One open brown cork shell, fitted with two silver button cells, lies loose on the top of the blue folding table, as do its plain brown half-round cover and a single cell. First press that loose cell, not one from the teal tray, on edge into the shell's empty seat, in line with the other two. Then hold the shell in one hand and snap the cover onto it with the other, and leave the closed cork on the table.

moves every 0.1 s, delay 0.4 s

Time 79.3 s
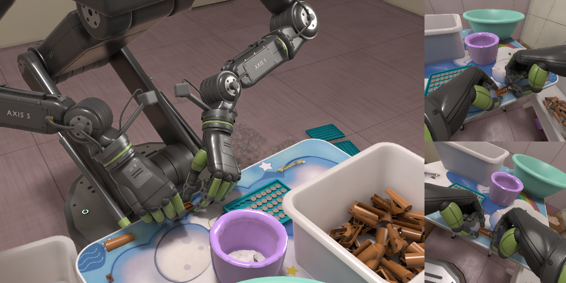C536 R482650403528593522563499422000t517539606i519551608m506543569r490541561l479540555e378596424 L491652411449580468447500585007t516469625i515438626m506456574r490460566l479461559e548606508

Lm500500497r500500497l501500497
Lm500500497r500500497
R501500501 Lm500500497l500499498
R502502502
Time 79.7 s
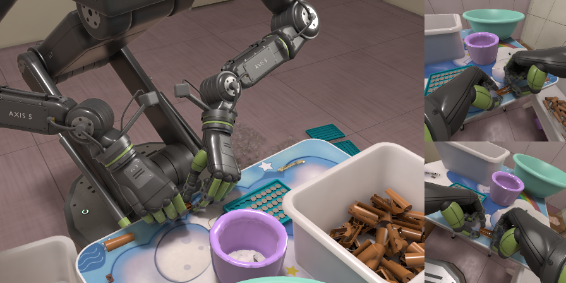C536 R482650403528593522563499422000t517540606i520551608m506543569r490541561l479540555e379596425 L491653411449580468447500585006t516468625i516439625m506456573r490460564l479461558e548606508

R503505503 Lm500500497r500499499l500499499
R503505502
R502504501
R501505501 Lr500499499l500500499
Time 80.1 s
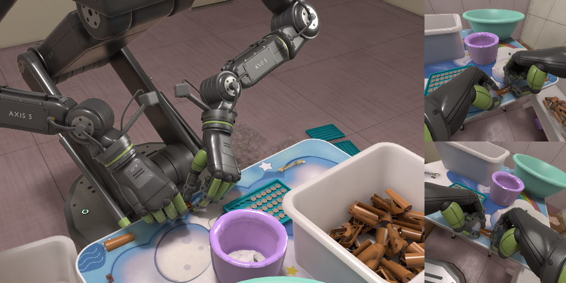C536 R482650403528593522563499422000t517540606i520551608m506543569r490541561l479540555e379596425 L491653411449580468447500585006t516468625i516439625m506456569r490460561l479461555e548606508

R502507501t501507496i501494496
R501507501t502513493i502489493m500501498r500500499l500500499
Rt502516492i501486491m500500497r500501498l500501498
Ri501487492m500500497r500500497
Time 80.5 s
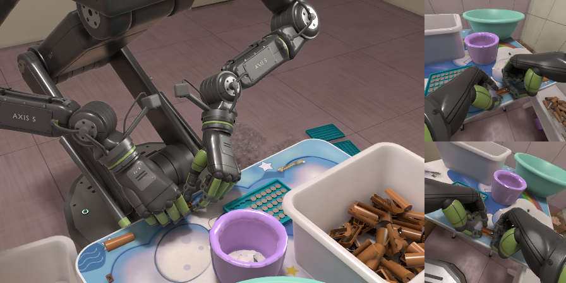C536 R483652404529593522563499422000t517540606i520551607m506543569r490541561l479540555e380598426 L491653411449580468447500585006t516468625i516439625m506456566r490459560l479460554e548606508

R500505501m500500497r499501497l500501498
R500505501t503514493l500501498
R500501501m500501498
R499497502r500501499
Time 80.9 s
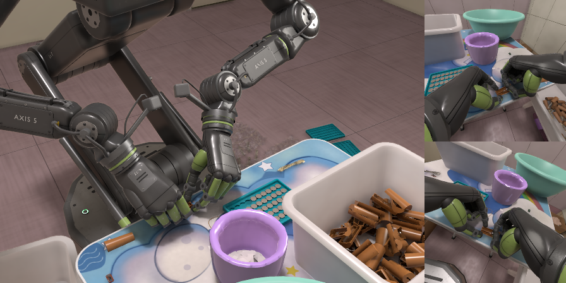C536 R483653404529593521563498423000t517541604i520550606m506544567r490541560l478540554e380598426 L491653411450580468447500585005t516468625i516439625m506456566r490459559l478460553e548606508

R499494501
R498492498
R495493496t504514491
R493495495
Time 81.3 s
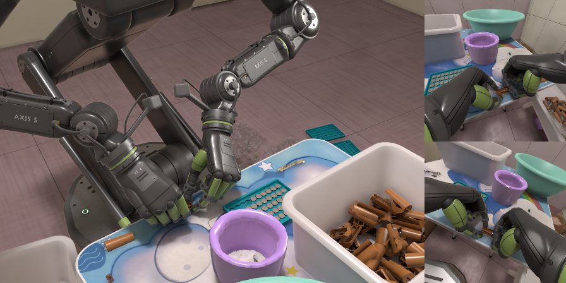C536 R483653404529593522563498422000t516541605i520550607m506544564r490542557l478542552e380598426 L491653411450580468447500584005t516468625i516439625m506456566r490459559l478460553e548606508

R496497496
hold
hold
Rt503510494i502491493m500501497r500501498l500501498
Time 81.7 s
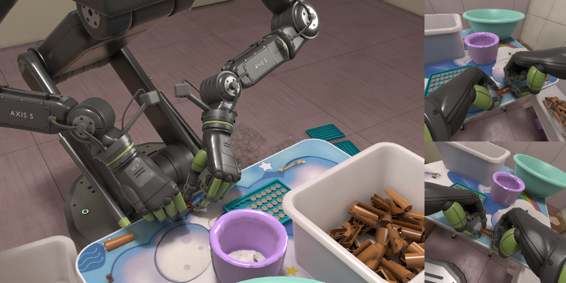C536 R482650403528593522563499422000t516542605i519550607m506545563r490543556l478542551e378596425 L491653411449580468447500585005t516468625i516439625m506456566r490459559l478460553e548606508

Rt502505497i501495496
R502503501t501500499i500500499r500501498
R504507501500501500500m500499502r500499501l501499501
R503508500t501500500m500499505r500499503l501498503
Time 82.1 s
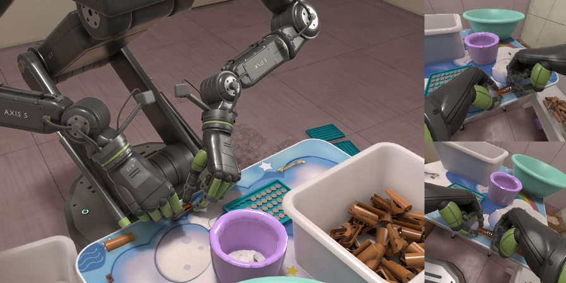C536 R481649402528593522563499422000t516541605i519550607m506545563r490543556l478542551e377595424 L491653411449580468447500585005t516468625i516439625m506456566r490459559l478460553e548606508

R502506500t501500500m500499505r500498504l501498504
R501505500m500499504r500499503
R501505501m500499503r500499502
R502505502t501506497i501494497r500500502l500500501
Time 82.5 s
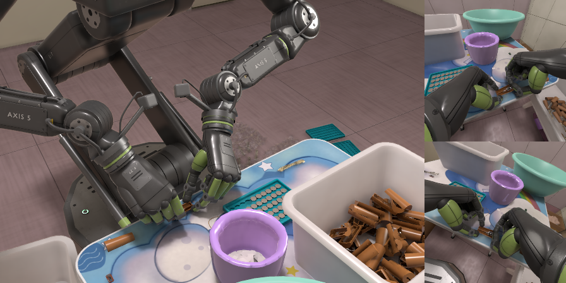C536 R481652402529593522562499422000t517540605i519552607m506545562r490543555l478542550e378596425 L491653411449580468447500585005t516468625i516439625m506456566r490459559l478460553e548606508

R502504503t502512494i503489494r500500501
R503504504t502515493i503487492m500501498r500501498l500500499
R503504504i503487492l500501498
Rm500500497r500501497
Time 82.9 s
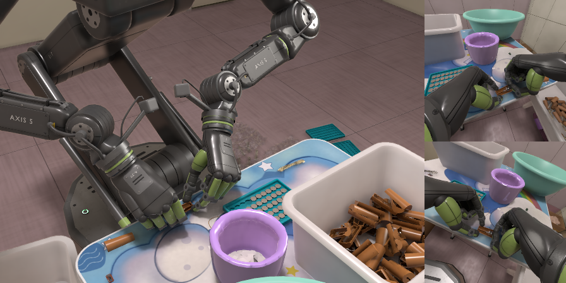C536 R482653402529593521562498422000t517540604i519552606m506544567r490541559l478541554e379597426 L491653411450580468447500585005t516468625i516439625m506456566r490459559l478460553e548606508

Rm500501497l500501498
R501505503t503514493i503486492
hold
R501504502
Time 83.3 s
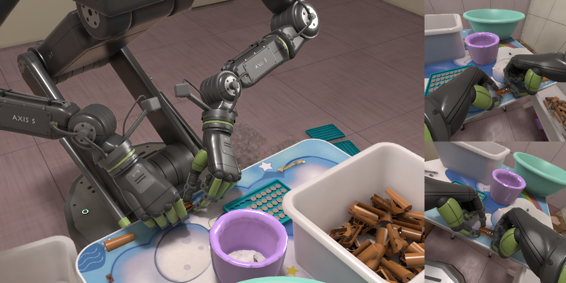C536 R483653402529593521562498422000t517542604i519551606m507544565r490542558l478541553e380598426 L491653411450580468446500584005t516468625i516439625m506456566r490459559l478460553e548606508

R501501501
R501497501i503486491r499501499
R501493501
R501489500499500500500t503514491e497495495
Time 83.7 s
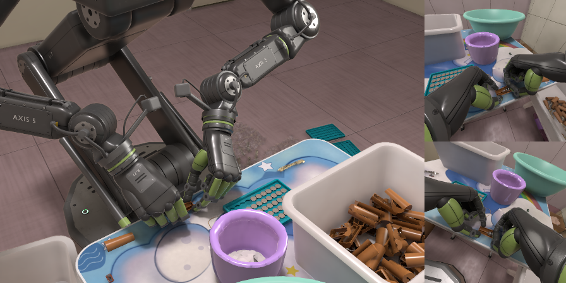C536 R483653403529593521562498422000t517542605i519551607m507545563r490543556l478542551e380598426 L491653411450580468446500584005t516468625i516439625m506456566r490459559l478460553e548606508

R498487500496500497500
R496488501492500493500
R495489502490500492500
R495490501491500493500
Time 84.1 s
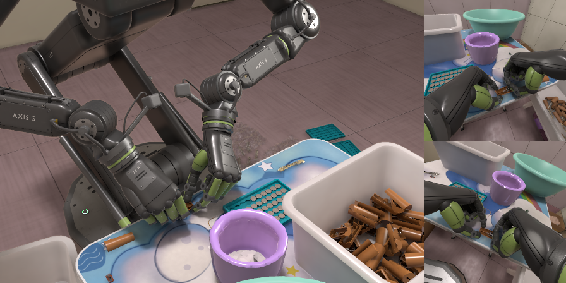C536 R483651403529593521562499422000t517542605i519551608m507545563r489543556l478542551e380598426 L491653411450580468447500584005t516468624i516439625m506456566r490459559l478460553e548606508

R497494501495500496500
R499498501498500499500t503512492i503488491m500500499r500500499l500500499
Rt502507496i502492495m500501497r500501498l500501498
Rt501502498i501497498r500501498
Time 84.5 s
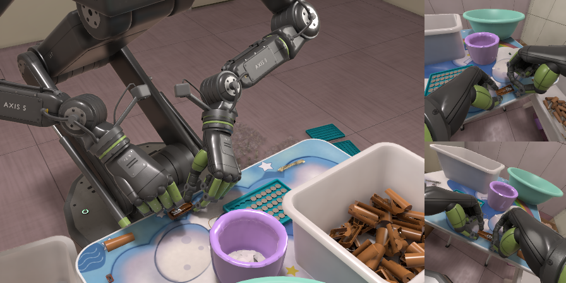C536 R481646403537592511562484423000t517542605i519551608m507545563r489543556l478542551e375596431 L491653411450580468447500585005t516468624i516439625m506456566r490459559l478460553e548606508

Rt501499499i501500499m500500501r500501500l501500500
Rm500499504r500499503l501499503
Rt502499501i500503502m500498504r500498502l501498502
Rt521510502i497520511m499496516r500495505l501498502
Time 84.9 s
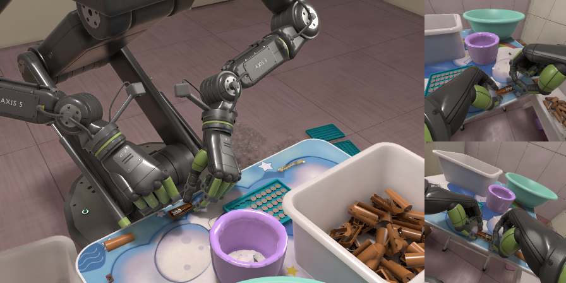C536 R481645403540592508562480424000t517541605i519551608m507546561r490544554l477543549e373596434 L491653411450580468447500585005t516468624i516439625m506456566r490459559l478460553e548606508

Rt538525496i499560511m498516550r499500535l502496513
Rt541539484i505576496m497568558r495537562l496511543
Rt524545472i507562481m499610518r492594542l485552549
Rt502540470i507530481m500589487r494597506l478580521
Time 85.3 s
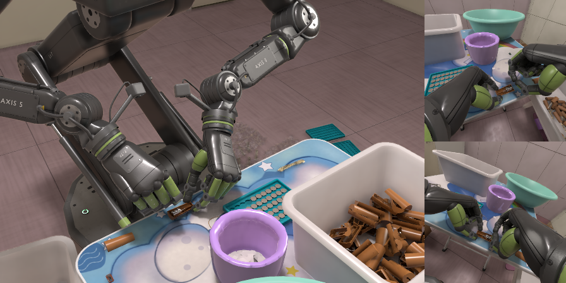C536 R481645403540592508562480424000t519540606i520554609m507544565r490542557l478541551e373596434 L491653411450580468447500585005t516468624i516439625m506456566r490459559l478460553e548606508

Rt493525481i504511490l485565494
Rt497509493i501502498m500508493r500518488l495527487
R501500500t498494506i494481514m499480514r500495504l500504496
Rt493479513i491445527m499432519r502456518l503481509
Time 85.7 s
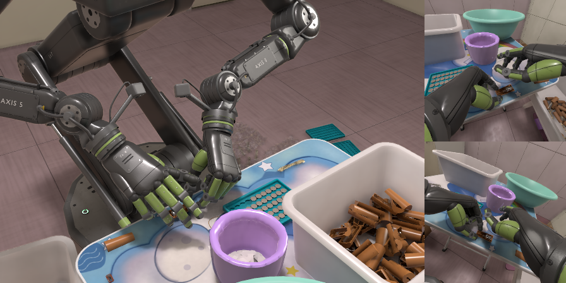C536 R481645403540592508562480424033t566584587i524635606m504630619r484604620l469570605e373596434 L491653411450580468447500585005t516468624i516439625m506456566r490459559l478460553e548606508

Rt482466512i493421520m501402487r505414499l512441505
Rt470457502i498432506m503422458r507416461l516430480
Rt471464495i501462497m502465457r505451451l513449461
Rt482477496l509482465
